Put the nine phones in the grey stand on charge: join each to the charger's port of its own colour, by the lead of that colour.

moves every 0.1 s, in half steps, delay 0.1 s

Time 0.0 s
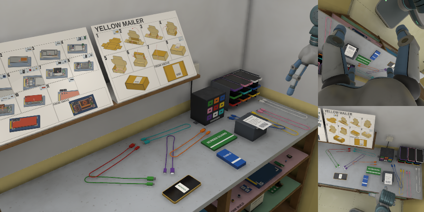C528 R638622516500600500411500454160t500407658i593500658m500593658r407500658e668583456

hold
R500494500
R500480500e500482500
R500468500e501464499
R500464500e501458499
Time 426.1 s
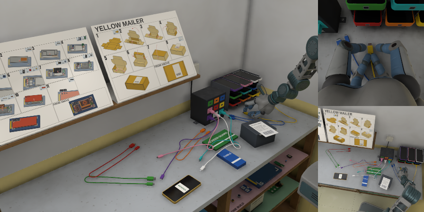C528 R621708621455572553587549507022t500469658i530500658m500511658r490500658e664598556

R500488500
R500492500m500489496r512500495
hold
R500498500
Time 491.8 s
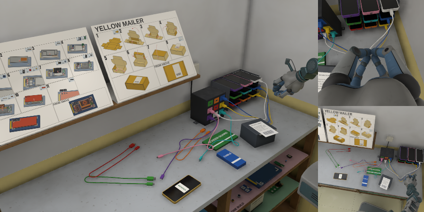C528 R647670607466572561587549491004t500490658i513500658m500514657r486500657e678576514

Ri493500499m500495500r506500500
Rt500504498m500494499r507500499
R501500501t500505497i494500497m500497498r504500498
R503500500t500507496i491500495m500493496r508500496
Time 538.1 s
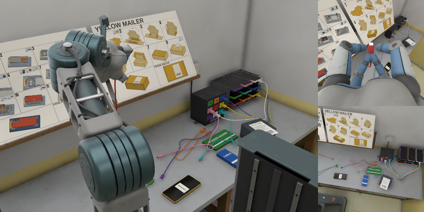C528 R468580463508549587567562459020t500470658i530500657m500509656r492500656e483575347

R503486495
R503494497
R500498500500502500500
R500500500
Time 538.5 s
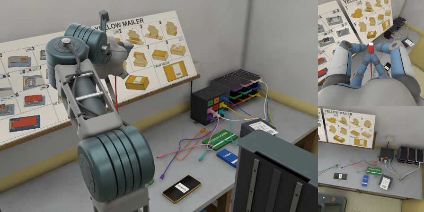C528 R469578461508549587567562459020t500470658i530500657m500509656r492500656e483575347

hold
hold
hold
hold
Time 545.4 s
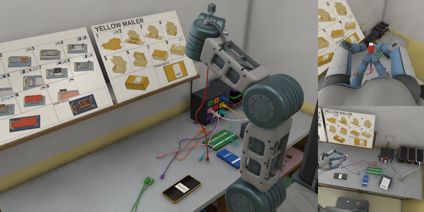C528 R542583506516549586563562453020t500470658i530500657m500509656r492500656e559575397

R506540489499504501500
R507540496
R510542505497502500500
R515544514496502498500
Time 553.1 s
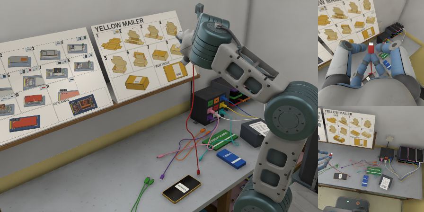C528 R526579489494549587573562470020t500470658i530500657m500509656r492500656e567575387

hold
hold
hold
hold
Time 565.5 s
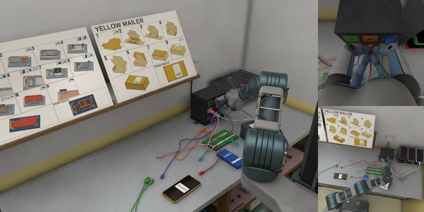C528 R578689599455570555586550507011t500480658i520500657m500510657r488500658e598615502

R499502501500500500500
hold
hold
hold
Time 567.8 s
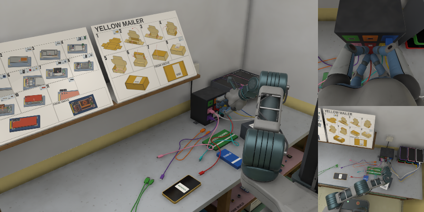C528 R578689599455570555586550507010t500480658i520500657m500509656r489500658e598614502

hold
Rm500509501r493500500
hold
hold
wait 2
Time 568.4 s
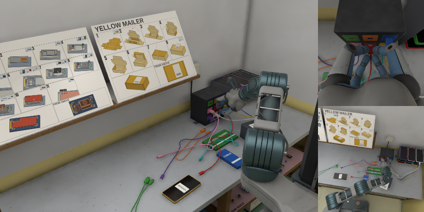C528 R578689599455571555586550507018t500480658i520500657m500517657r483500657e598615502

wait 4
R500502497
R499506496
hold
hold
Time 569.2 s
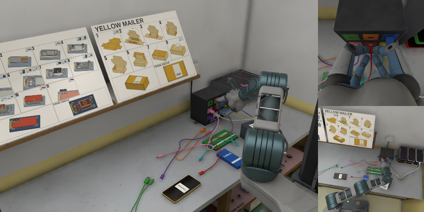C528 R578690599455570555586550507019t500480658i520500657m500518657r482500658e598615502

hold
Rm500486495r515500495
hold
Rm500486495r514500495
Rm500486494r516500492
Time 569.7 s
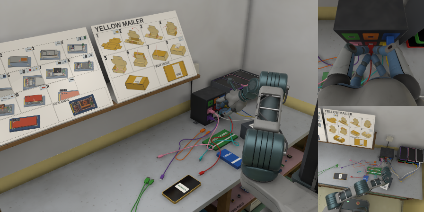C528 R578690599455571555586550506014t500480658i520500657m500513656r488500656e598615502

Rm500485493r517500491
hold
Rr515500492
Rm500487494
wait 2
R493500504
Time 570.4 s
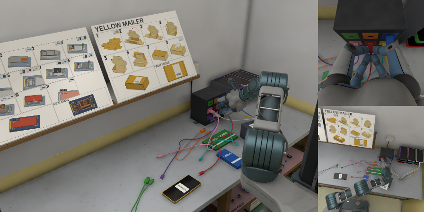C528 R578690598455571555586550506012t500480658i520500657m500511657r490500657e598614502

R491500505
R490500506
R488500508
R487498509
R484498512
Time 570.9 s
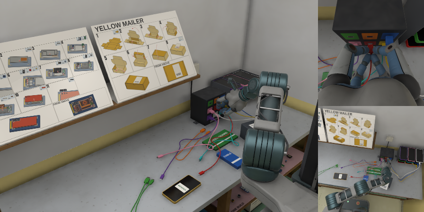C528 R579690599455571554586550506012t500480658i520500657m500511657r489500657e598615502

R481498512
R481498512
R481498512
Ri502500501
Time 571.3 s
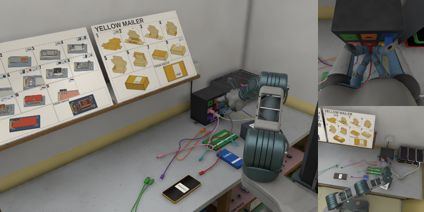C528 R579690599456571554587550505012t500480658i519500657m500511657r489500657e598615502

Ri503500502
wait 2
R477500507
R476500506
R474498504
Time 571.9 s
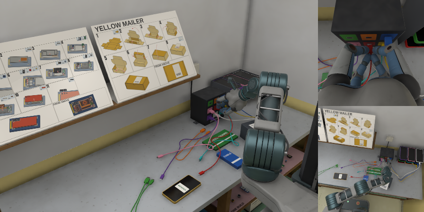C528 R579690599456571555587550505012t500480658i519500658m500511657r489500657e598615502

R476498506i500500499
R475498508
R483500507
hold
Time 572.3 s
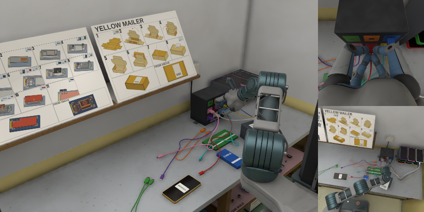C528 R577690599456571554587550505012t500480658i520500658m500511657r489500657e597615502

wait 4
R487500506i501500500m500511500r488500500
R490500504m500513500r486500500
R496502501m500514500r485500500
R506502498m500510501r493500501
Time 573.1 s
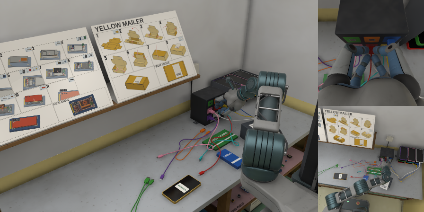C528 R576690600455571555586550506021t500480658i521500657m500520657r480500657e597615502

R511500498m500503501r500500501
R509498498m500497500r504500500
R504498496m500495500
R506496495r502500500
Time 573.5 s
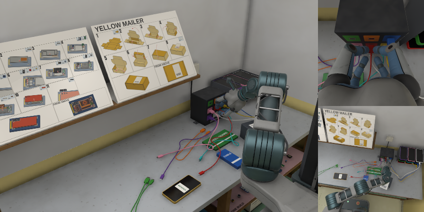C528 R577690599455571555586550507025t500480658i521500657m500524657r478500657e598614502

R508492491
R511490485
R517486477
R520486471
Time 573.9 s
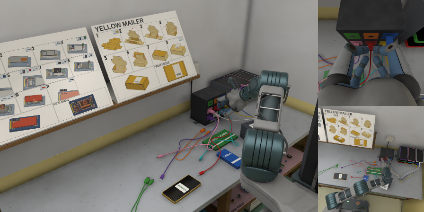C528 R579688597455570555586550507022t500480658i521500657m500521657r479500658e599612499

R515492481
R505498493
hold
hold
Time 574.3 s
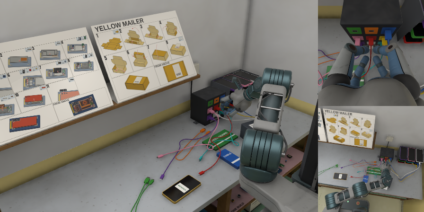C528 R582687593455570555586550507022t500480658i521500657m500521657r479500658e599610498

R507478493t500494500i505500500m500505500r495500500
R511458485
R510442469500494500500m500504500r496500500
R504438456499486499500
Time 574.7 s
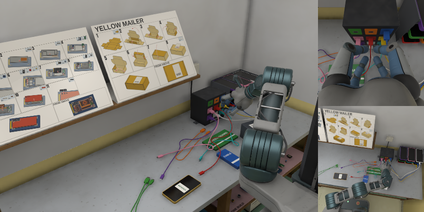C528 R583681591455570555586550507031t500475658i525500657m500525657r475500658e600605494

R498438446499480499500
R494440439497474500500
R492448443497474500500
R493460453497478500500
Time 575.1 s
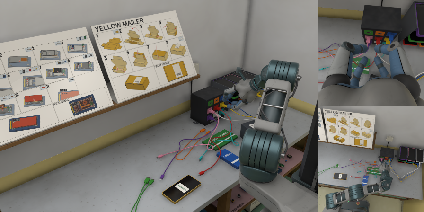C528 R583669581449571548585549518033t500474658i526500657m500526657r474500658e601599489

R494472466499484499500
R496482477499490499500
R498490489499494501500
hold
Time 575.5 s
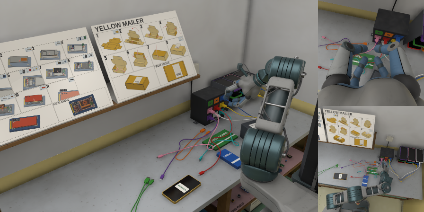C528 R581663573444572541583548527033t500474658i526500657m500526657r474500658e602596486

hold
hold
B494500500
B484500500
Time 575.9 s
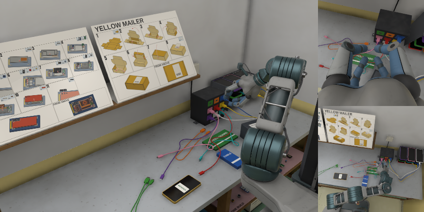C528 R581662572443572540582549528033t500474658i526500657m500526657r474500658e602596487

B472500500
B462500500
B453500500
B446500500
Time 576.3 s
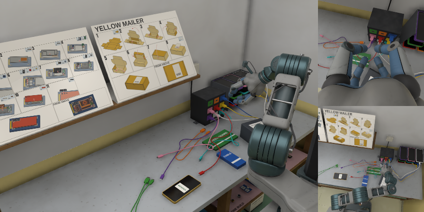C528 R590662580443572540582549528033t500474658i526500657m500526657r474500658e611596494

B441500500
B438500500
B436500500
B437500500
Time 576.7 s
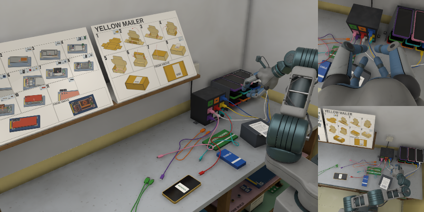C528 R610662596443572540582549528033t500474658i526500657m500526657r474500658e631596511

B441500500
B447500500
B454500501
B463500501
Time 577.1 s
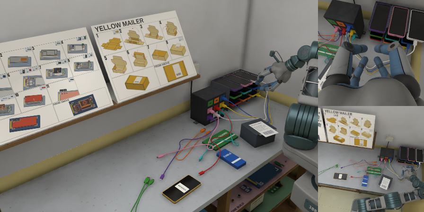C528 R630662614443572540582550528033t500474658i526500657m500526657r474500658e651596528

B473500500
B484500500
hold
hold
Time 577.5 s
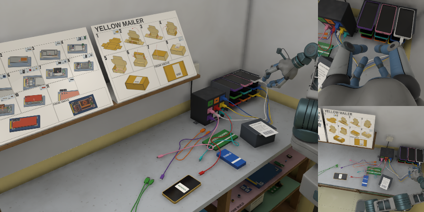C528 R640662622443572540582550528033t500474658i526500657m500526657r474500658e661596536

R481498479500494500500 B500500500
R466500458500488500500
R443500436500480500500
R424498417500476500500
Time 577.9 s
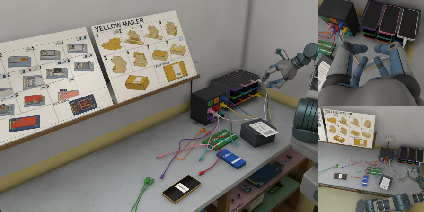C528 R637662618441572537581550531033t500474658i526500657m500526657r474500658e659595534

R419498409500474500500
R421498407499472499500
R419500406499470499500
R418500407500470500500
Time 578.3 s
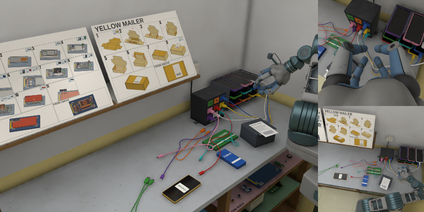C528 R620662599436572526574549546033t500474658i526500657m500526657r474500658e650589525

R418500407500470500500
R421502407499470499500
R423508407499470499500
R426512408499470499500
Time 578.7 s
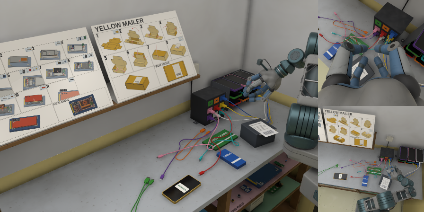C528 R602662579432572512562548561033t500474658i526500657m500526657r474500658e640585515

R430518409499468499500
R433524409499466499500
R435526411499464499500
R436528410499464499500
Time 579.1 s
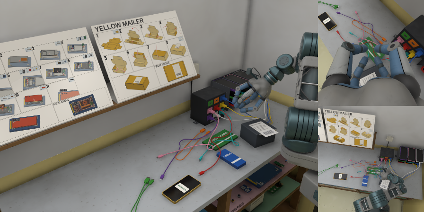C528 R587666559431573496547548574033t500474658i526500657m500526657r474500658e631583508

R436528410499466499500
R436528410500466497500
R436530410500466497500
R437536414500468497500
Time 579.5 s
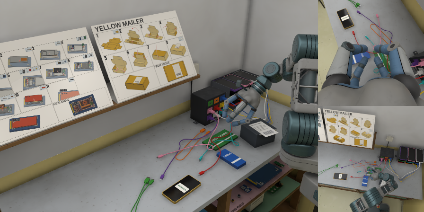C528 R573672539436573479527548584033t500474658i526500657m500526657r474500658e624582503

R440548423500470497500
R443562433500472500500
R448572444500476500500e458538519
R455576455500480500500e459542520
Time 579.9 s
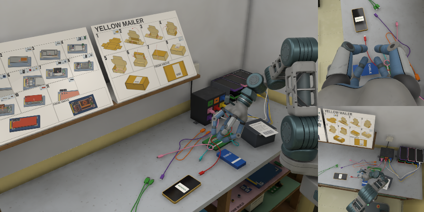C528 R560683522443574465508547588033t500474658i526500657m500526657r474500658e615585503

R464564465501484499500e465532521
R474546477501490499500
R485526486500494500500
R492512491
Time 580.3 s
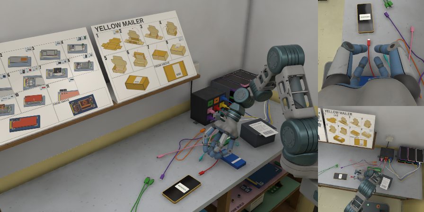C528 R552696514448575458497547588033t500474658i526500657m500526657r474500658e608593508

R496504498
R500502500
hold
hold
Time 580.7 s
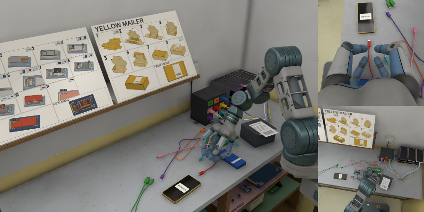C528 R551698513448574458496547588033t500474658i526500657m500526657r474500658e606594508

hold
R490512485t500506500i495500500m500495500r505500500
R480524475501502499500
R484520479t500506500m500495500r505500500
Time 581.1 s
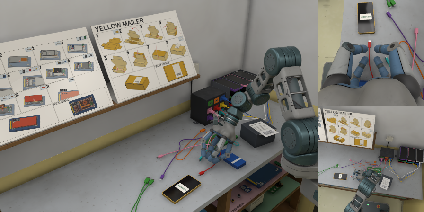C528 R550700511448574458496548588028t500477658i524500657m500524657r476500658e606594508

R495506491t500505500i495500500m500495500r505500500
Rt500504498i495500498m500495498r505500498
R499502499t500514493i479500489m500479489r521500489
R489516488t500505498i493500497m500493497r508500497
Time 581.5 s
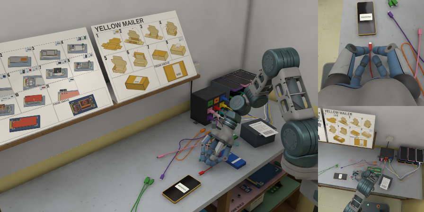C528 R549702509448575459497547588015t500483657i518500656m500518657r482500657e604595507

R483528478501502499500t500511495i484500491m500483491r517500491
R484528479t500510494i485500491m500484490r516500490
R489522488t500495503i506500504m500506504r494500504
R492514494r493500504
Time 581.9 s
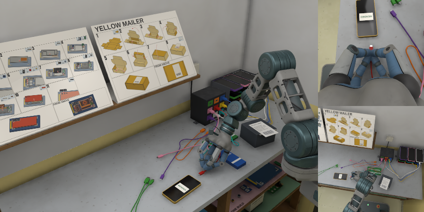C528 R546707505449576459498546589002t500490654i510500653m500510653r490500654e601597507

R492508494t500494503i507500504m500507504r493500504
R495504494
R497502497i501500501
Rr497500501
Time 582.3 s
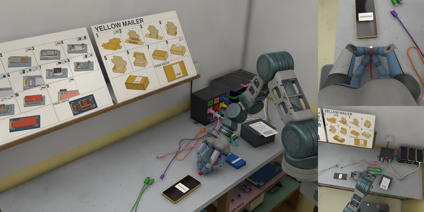C528 R544708505448575460498546589013t500483657i517500657m500515657r485500657e600599507

Rm500503501
Rr496500501
Rm500504502
Rr495500502
R500504500m500505502
R500508500r495500502
hold
R500508500m500506503r494500503
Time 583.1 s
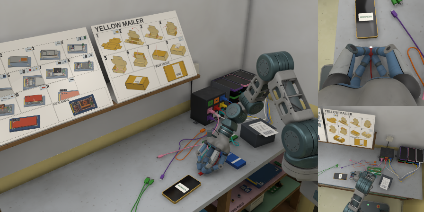C528 R544708505448575459498546589013t500483657i517500658m500515656r485500656e600599507

hold
Rm500507503r493500503
hold
Rr492500504
Rm500508504
hold
Rm500509504r491500504
hold
Rm500510504r490500504
hold
Rm500511504
Rr489500505
hold
Rm500512505r488500505
R500506500
hold
Rm500513505r487500505
hold
Rm500513504
Rr487500504
hold
Rr486500504
Rt500491500i509500500m500491499r509500499
Rm500486495r515500495
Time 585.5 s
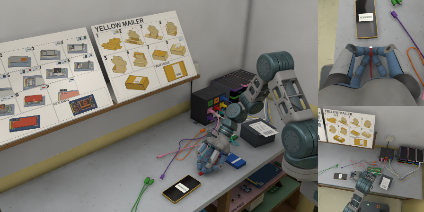C528 R544708505448575459498546589015t500483657i517500658m500517657r483500657e600599507

hold
Rm500491496
Rm499494498
Rm499494498
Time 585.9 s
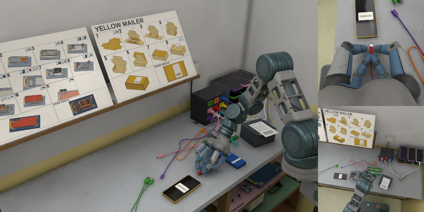C528 R544709505448575459498546589016t500474657i526500658m500509656r492500656e600599508

Rm499494498
hold
hold
hold
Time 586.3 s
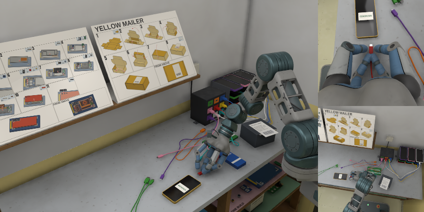C528 R544709505448576459498546589015t500474657i526500658m500508656r491500656e600599508

R500496500
R500492500
R500488500
R500488500
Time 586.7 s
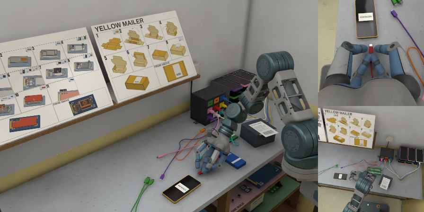C528 R544707505448576460498546589015t500474657i526500658m500508656r491500656e600598507

R500490500
R499494499
hold
R500498500
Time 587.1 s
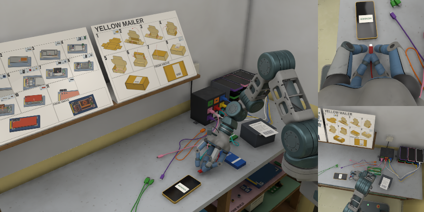C528 R544706505448576460498546589015t500474657i526500658m500508656r491500656e600597506

hold
hold
hold
R500480500
R501460501
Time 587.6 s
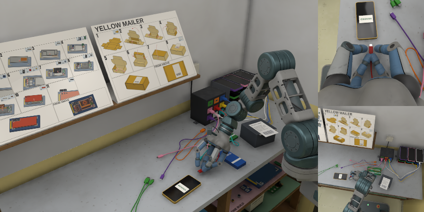C528 R544705505449576459498546589015t500474657i526500658m500508656r491500656e600597506

R505442506501504499500
R508432515503510497500
R513420523503514495500
R517412531505518493500
